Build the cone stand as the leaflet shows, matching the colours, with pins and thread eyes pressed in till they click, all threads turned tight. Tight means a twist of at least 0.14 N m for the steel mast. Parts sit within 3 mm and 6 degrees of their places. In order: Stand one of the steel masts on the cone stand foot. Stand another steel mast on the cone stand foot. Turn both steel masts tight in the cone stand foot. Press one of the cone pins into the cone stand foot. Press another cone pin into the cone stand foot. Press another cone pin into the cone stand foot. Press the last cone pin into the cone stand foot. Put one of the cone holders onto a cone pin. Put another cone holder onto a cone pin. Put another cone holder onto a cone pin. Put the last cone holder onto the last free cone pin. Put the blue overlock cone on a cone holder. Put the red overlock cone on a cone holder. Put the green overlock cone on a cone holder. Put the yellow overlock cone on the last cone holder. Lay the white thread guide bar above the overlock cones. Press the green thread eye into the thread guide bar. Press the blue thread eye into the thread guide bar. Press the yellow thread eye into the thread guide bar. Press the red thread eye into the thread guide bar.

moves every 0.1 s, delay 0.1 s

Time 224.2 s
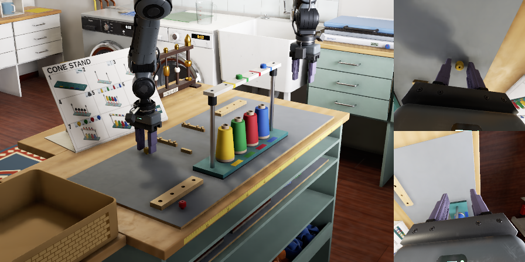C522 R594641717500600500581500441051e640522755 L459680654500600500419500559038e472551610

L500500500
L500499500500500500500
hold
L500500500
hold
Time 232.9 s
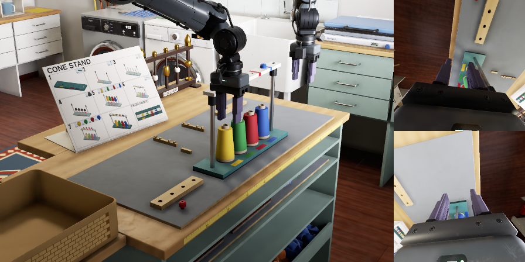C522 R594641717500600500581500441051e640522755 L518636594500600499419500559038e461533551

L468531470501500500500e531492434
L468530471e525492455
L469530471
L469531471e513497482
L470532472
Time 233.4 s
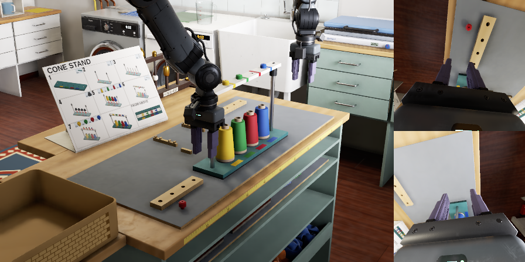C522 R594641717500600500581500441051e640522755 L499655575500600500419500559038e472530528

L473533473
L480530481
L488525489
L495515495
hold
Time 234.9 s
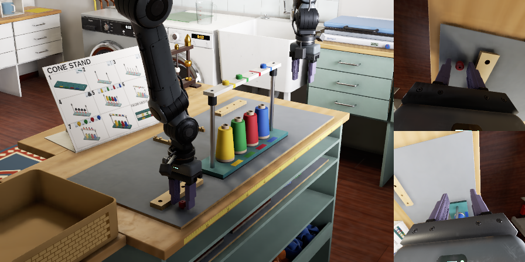C522 R594641717500600500581500441051e640522755 L490680566500600500419500559038e473542534

hold
L500500500
hold
hold
hold
hold
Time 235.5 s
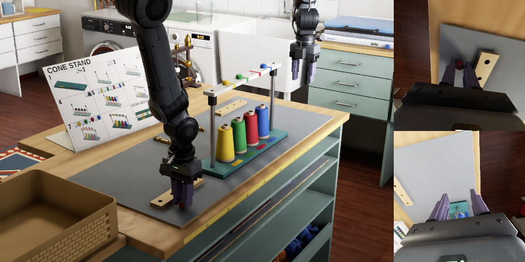C522 R594641717500600500581500441051e640522755 L490680566500600500419500559019e473542534

hold
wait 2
L501487502
L505473505
L513465512
L522462521e498485494
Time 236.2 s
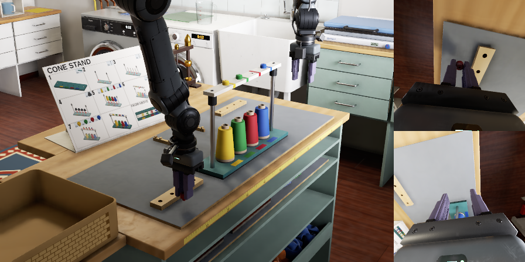C522 R594641717500600500581500441051e640522755 L492670569500600500419500559018e473536530

L528464528
L531468530
L533470531
L533470532
L533470533
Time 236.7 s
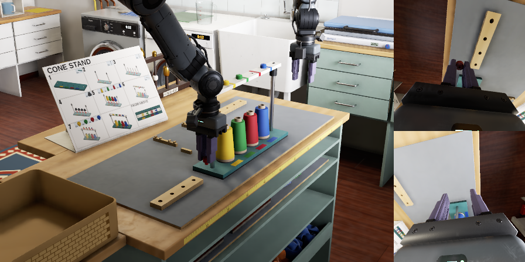C522 R594641717500600500581500441051e640522755 L511650587500600500419500559018e471536533

L533471532e488520537
L533471532499500500500
L532471532
L530472531
L527474531e495523589
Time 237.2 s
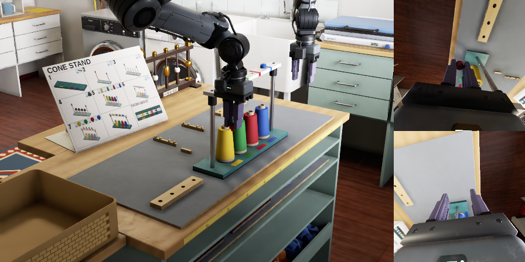C522 R594641717500600500581500441051e640522755 L529633604500600501419500559019e466550562

L523476532500500500500e494499607
L519478533499500500500e497478610
L517478533e507467599
L517477537e514459585
L516477543e517452572
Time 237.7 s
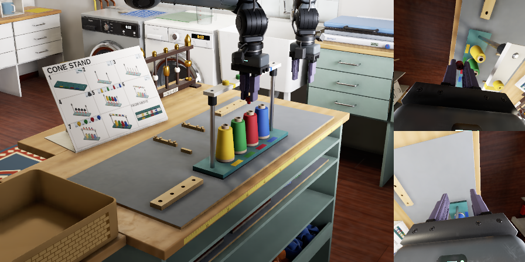C522 R594641717500600500581500441051e640522755 L538622621500600500419500559019e468539616

L512478548e517445558
L507480549e517441544
L504482551e517446532
L502484552500500500500e511466519
L501487552e510483512
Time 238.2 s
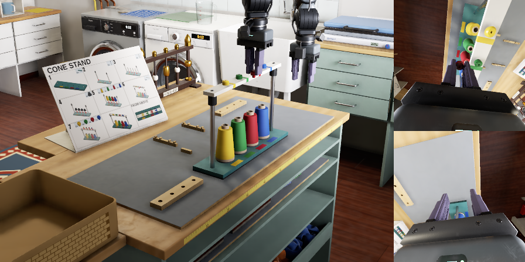C522 R594641717500600500581500441051e640522755 L542611649500600500419500559019e477512638

L500493547e510492510
L500506533e507503507
L500515517e504508504
L500511506
hold
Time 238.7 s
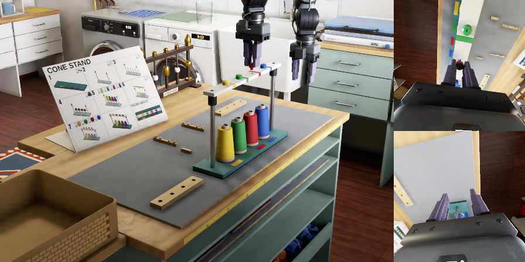C522 R594641717500600500581500441051e640522755 L543613664500600500419500559019e481512642

hold
hold
hold
L500505500
L500509500
L501510500
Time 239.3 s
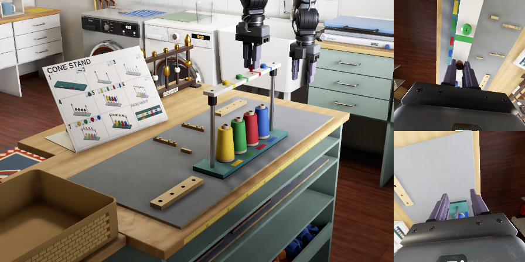C522 R594641717500600500581500441051e640522755 L543616664500600500419500559019e481514642

L500508500500500499510
L500505500500500500508
hold
hold
L500499500
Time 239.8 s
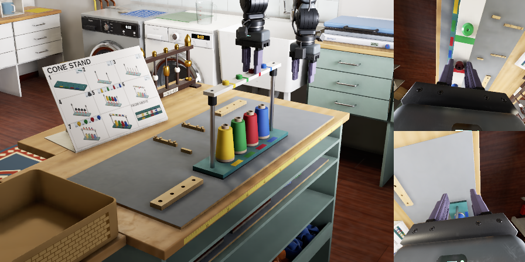C522 R594641717500600500581500441051e640522755 L543618664500600500419500559027e481515642

L500492499
L499487499
L499490500
hold
hold
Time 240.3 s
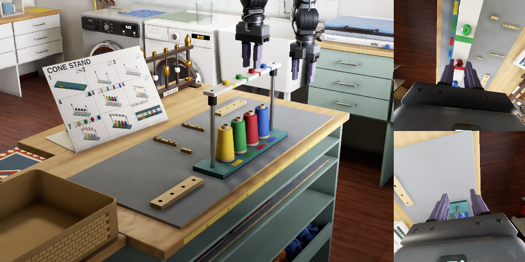C522 R594641717500600500581500441051e640522755 L543614664500600500419500559027e481513642

L500500500500500500473
hold
hold
hold
hold
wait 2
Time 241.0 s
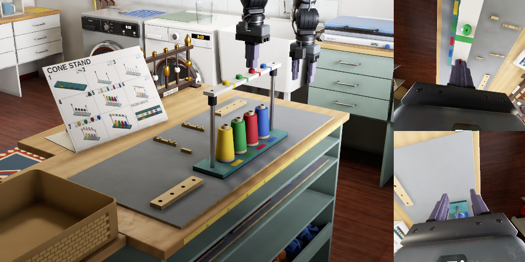C522 R594641717500600500581500441051e640522755 L543614664500600500419500559000e481513642

hold
L500501500
L500504500
L500508500
L500511499
L500514499
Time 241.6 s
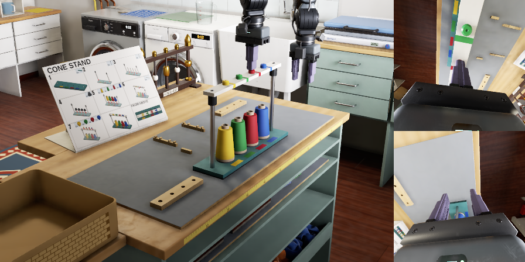C522 R594641717500600500581500441051e640522755 L542615664500600500419500559000e481514642

L500515499
L500514499
L500509499
L500504499
L500503499
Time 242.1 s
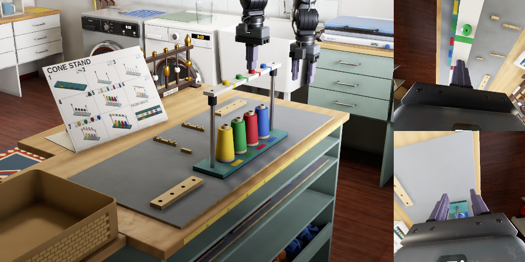C522 R594641717500600500581500441051e640523755 L542615664500600500419500559000e481514642

hold
hold
hold
L497492496500504500500
L493483491500509500500
L482482481500521500500e483477485
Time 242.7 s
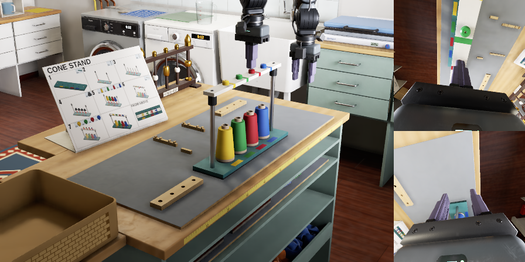C522 R594641717500600500581500441051e640522755 L540610661500600500426500567000e479511640

L473488470500533500540
L469494465500538500540
L469499464500539500540
L468502464500539500540
L468503464500539500540e477489460
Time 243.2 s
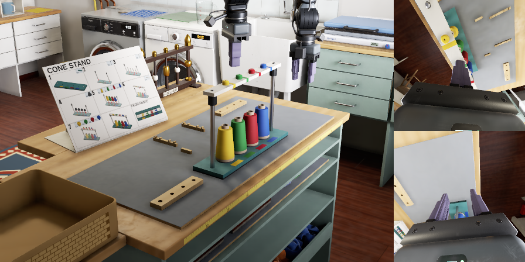C522 R594641717500600500581500441051e640522755 L524609644500600500482500598007e464502623

L468502465500540500540e479487457
L468502465500540500538e478497447
L468502464500540500500e477514432
L468503464500540500500e481522421
L468503464500540501500e490522417
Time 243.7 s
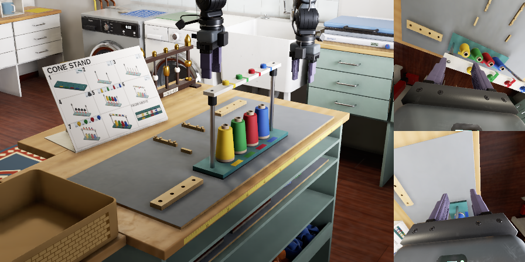C522 R594641717500600500581500441051e640523755 L507610624501600500554499584060e452504589

L467502464500540501500e500516417
L467503464500540501500
L468503464500540500500
L468502465500539500500e523503430
L470502467500537501500e527508437
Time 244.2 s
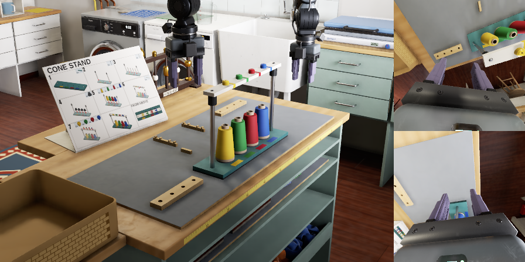C522 R594641717500600500581500441051e640523755 L487611603500600500598499518060e458508546

L476502472500531501500e525506453
L482501480500523500500e519502470
L490501490500513500500e510501486
L497500497e503500497
Le500500501
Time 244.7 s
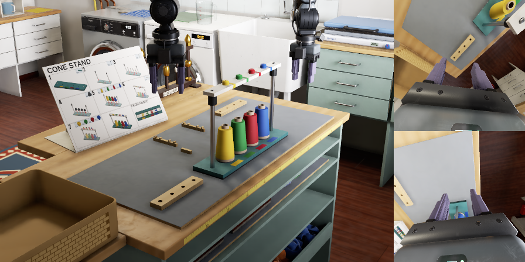C522 R594641717500600500581500441051e640523755 L480612596500600500599500489060e466510531

Re499499500
Le500499501
hold
hold
hold
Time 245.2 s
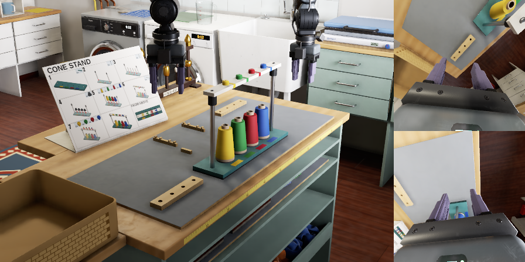C522 R594641717500600500581500441051e640523755 L481612596500600500599500489060e466510531

hold
hold
hold
hold
hold
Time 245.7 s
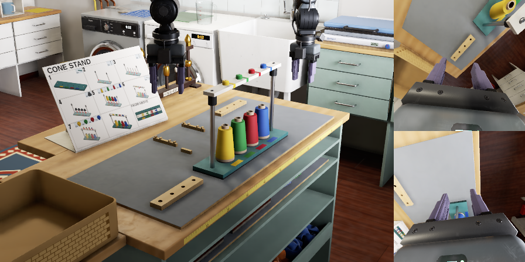C522 R594641717500600500581500441051e640523755 L481611596500600500599500489060e466510531

hold
hold
hold
hold
hold
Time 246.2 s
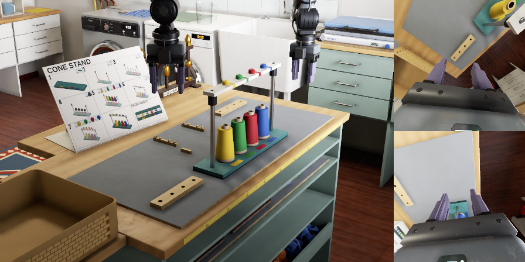C522 R594641717500600500581500441051e640523755 L481611596500600500599500489060e466510531

done
